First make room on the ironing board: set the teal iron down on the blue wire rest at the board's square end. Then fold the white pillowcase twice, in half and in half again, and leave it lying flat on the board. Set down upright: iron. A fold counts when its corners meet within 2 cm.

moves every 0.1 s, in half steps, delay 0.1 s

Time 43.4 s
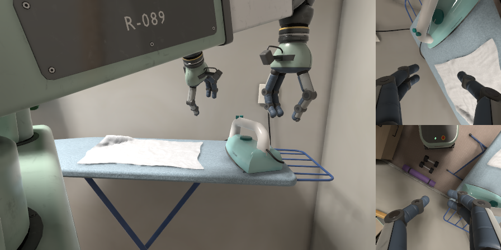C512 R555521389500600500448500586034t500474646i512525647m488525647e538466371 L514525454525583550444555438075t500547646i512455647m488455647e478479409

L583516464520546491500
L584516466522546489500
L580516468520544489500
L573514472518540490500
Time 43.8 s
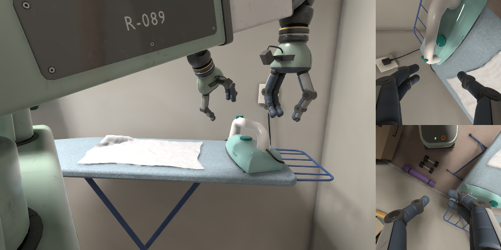C512 R555521389500600500448500586035t500473646i512525647m488525647e538466371 L530528448544574551433565464075t500547646i512455647m488455647e482486404

L560510476515532493500
L544506481511524494500
L528504489507516496500
L515502493
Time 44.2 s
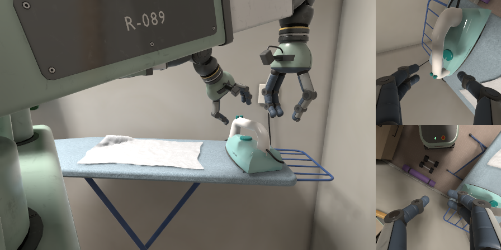C512 R555521389500600500448500586035t500473646i512525647m488525647e538466371 L538529445553569548431569478075t500547646i512455647m488455647e483489403

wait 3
L500498500
hold
hold
R499496498 L500496500
hold
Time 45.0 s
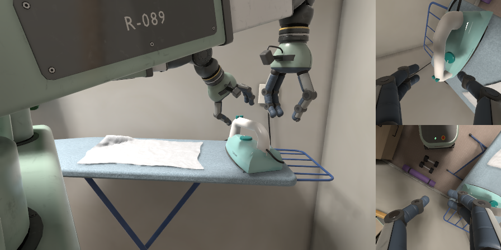C512 R555521389500600500448500586035t500473646i512525647m488525647e538466371 L539529444555568548431570480075t500547646i512455647m488455647e484490403

hold
hold
L503500501t500499500i500501500m500501500
L509508508t500496500i500505500m500505500
L516520516500502500500
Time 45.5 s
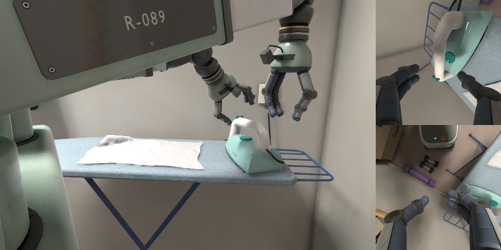C512 R555520388500600500448500586035t500473646i512525647m488525647e538466371 L539529444555568548431570480074t500546646i512455647m488455647e484490403

L528536527500504500500t500496500i500505500m500505500
L537546536t500496500i500505500m500505500
L542550539t500496500i500505500m500505500
L541548535500502500500t500495500i500505500m500505500
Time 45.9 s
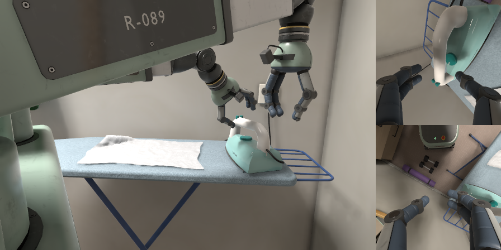C512 R555520388500600500448500586035t500473646i512525647m488525647e538466371 L543534448556568547431570481065t500542646i512460647m488460647e487493406

L532540527t500495500i500505500m500505500
L523528520t500495500i500505500m500505500
L514516512t500495500i500505500m500505500
Lt500495500i500505500m500505500
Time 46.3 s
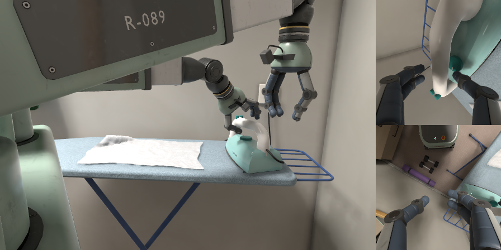C512 R555520388500600500448500586035t500473646i512525647m488525647e538466371 L549541453556568546430570482052t500536646i512467647m488467647e493499412

Lt500494500i500505500m500505500
Lt500494500i500505500m500505500
Lt500494500i500505500m500505500
Lt500494500i500505500m500505500
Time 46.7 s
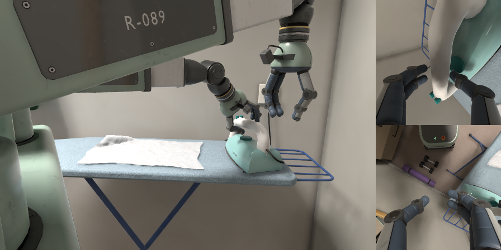C512 R555520388500600500448500586035t500473646i512525647m488525647e538466371 L549542453556568546430570482040t500529646i512472647m488472647e494500412

Lt500494500i500505500m500505500
Lt500494500i500505500m500505500
Lt500499500i500505500m500505500
Li500505500m500505500
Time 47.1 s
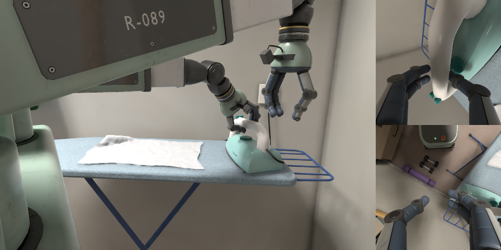C512 R555520388500600500448500586035t500473646i512525647m488525647e538466371 L549542453556568546430570482030t500524646i512477647m488477647e494500412

Lt500500499i500505500m500505500
Li500505500m500505500
Li500505500m500505500
Li500505500m500505500
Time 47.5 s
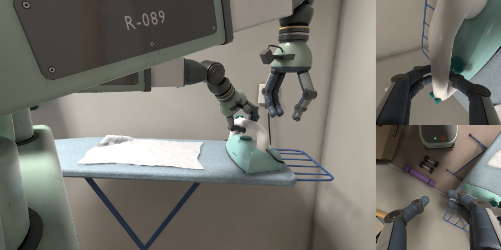C512 R555520388500600500448500586035t500473646i512525647m488525647e538466371 L549542453556568546430570482024t500525646i512484647m488483647e494500412

Li500505500m500501500
Li500506500
Li500506500
Li500501499m500503499
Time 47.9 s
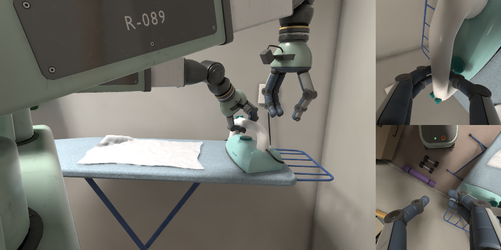C512 R555520388500600500448500586035t500473646i512525647m488525647e538466371 L549542453557568546430570482021t500525646i512489647m488484647e494500412

L499494498t500488496i500508496m500511496
L499478498t500477491i500516492m500519492
L508458499500502500500t500470486i500522488m500524489
L539448504500508500500i500520489m500522489
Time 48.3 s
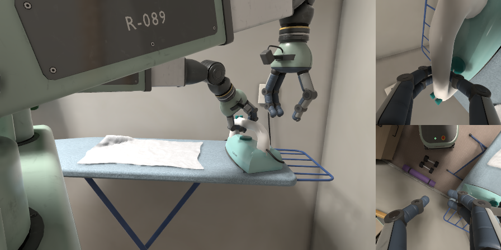C512 R555521389500600500448500586035t500473646i512525647m488525647e538466371 L550541454556569546430569482016t500524645i512492646m488488646e494499412

L576450509502516499500t500469485i500518490m500520490
L609458511502524499500i500514493m500518492
L629472515500528500500t500481491i500507498m500513495
L638482516500528500500i500510496m500510496
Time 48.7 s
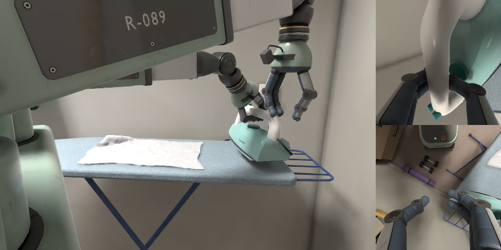C512 R555520389500600500448500586035t500473646i512525647m488525647e538466371 L562535455560568541429569488000t500509640i512503640m488501641e501495416

L642488517500526500500t500483492i500512494
L642492517500524500500t500482491i500513494m500509496
L638496516500522500500t500481490
L620510513500520500500
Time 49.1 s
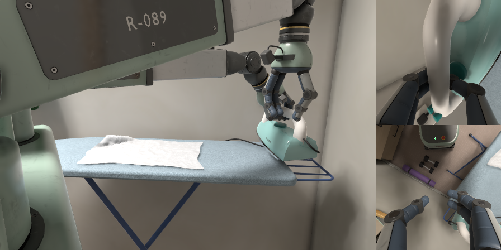C512 R555520389500600500448500586035t500473646i512525647m488525647e538466371 L588535458566568531428569499000t500510641i512504641m488502642e525494426

L598524510500516500500t500480490i500512493m500510495
L563532505
L530532501i500512493
L508520498t500479489i500513493
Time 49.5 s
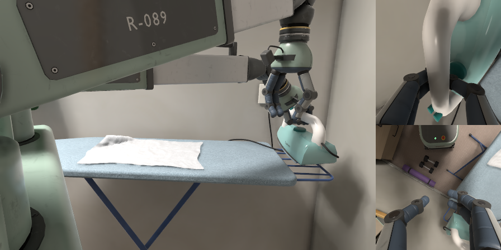C512 R555521389500600500448500586035t500473646i512525647m488525647e538466371 L601541460568568527428570504000t500510642i512504642m488502642e537499431

hold
Lm500511494
Li500514492
hold
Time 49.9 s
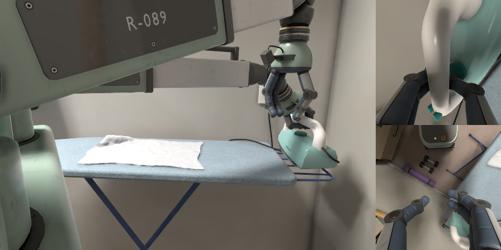C512 R555520389500600500448500586035t500473646i512525647m488525647e538466371 L601543460568568527429570504000t500510642i512504642m488502643e537501431

hold
hold
hold
L494488496
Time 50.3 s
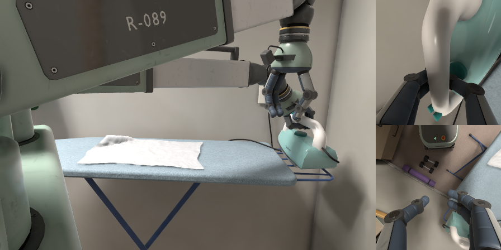C512 R555520389500600500448500586035t500473646i512525647m488525647e538466371 L601543460568568527428570504000t500510642i512504642m488502643e537501431

hold
hold
hold
hold
L498492492496506501500
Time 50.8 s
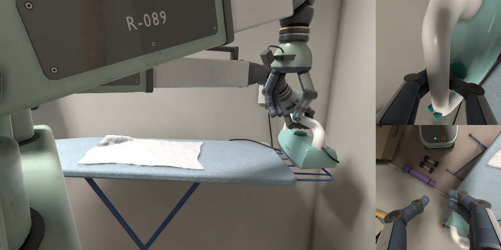C512 R555521389500600500448500586035t500473646i512525647m488525647e538466371 L601543460568568527428570504000t500510642i512504642m488502643e537500431

L498494488492512502500
L499494484488518502500
L499496479484520501500
L499504479485518501500
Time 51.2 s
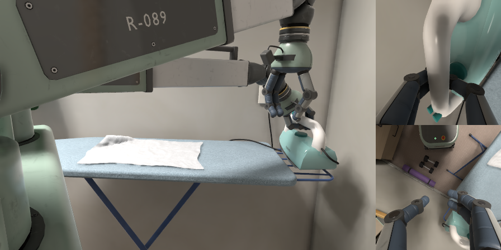C512 R555521389500600500448500586035t500473646i512525647m488525647e538466371 L601544458569570518428570506000t500510642i512504642m488503643e537500434

L499512484489514499500i500515491m500510494
L497518490494508500500
L496518495
L497514497
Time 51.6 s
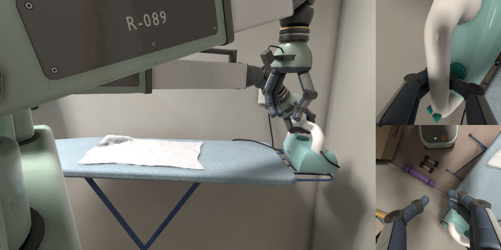C512 R555521389500600500448500586035t500473646i512525647m488525647e538466371 L601547456571570510429570507000t500510642i512504642m488503643e537503436

L497510497m500510495
L497504499
hold
L496496499
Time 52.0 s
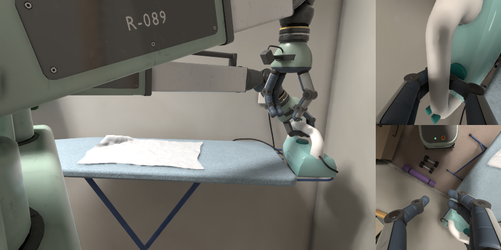C512 R555520389500600500448500586035t500473646i512525647m488525647e538466371 L601549455571570510429570507000t500509642i512504642m488503643e537505436

Lt500479489
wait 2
L500502500t500484492i500512493m500508496
Lt500495498i500504498m500503499
L499504498500500500500t500501500i500499500m500499500
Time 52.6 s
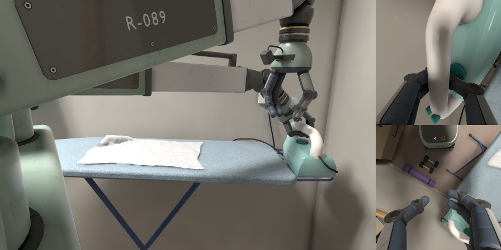C512 R555520389500600500448500586035t500473646i512525647m488525647e538466371 L601549456571570510429570507000t500509642i512504642m488503643e537505436

Lt500503500i500497500m500497500
Lt500505500i500495500m500495500
Lt500519502i500473503m500481502
Lt500521503i500471503m500475503
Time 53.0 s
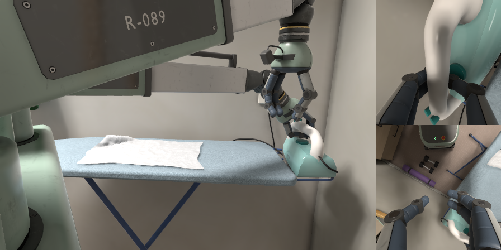C512 R555520388500600500448500586035t500473646i512525647m488525647e538466371 L601550455571570510429570507000t500512642i512501642m488500643e537506436

Lt500515502i500473503m500475503
R500498500 Lt500511502m500483501
L496502499t500512502i500493501m500490500
L485490499t500513502m500495500
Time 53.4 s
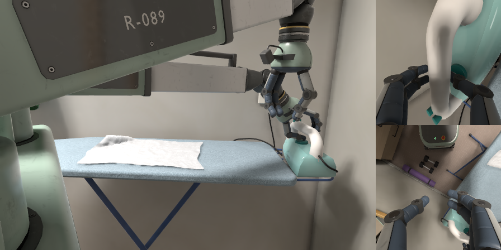C512 R555520388500600500448500586035t500473646i512525647m488525647e538466371 L601549455571570510429570507035t500524644i512471646m488473646e537505436

L467472496t500514502
L442448491t500514502
L421428490498498501500t500511502
L398424491497492503500t500500501
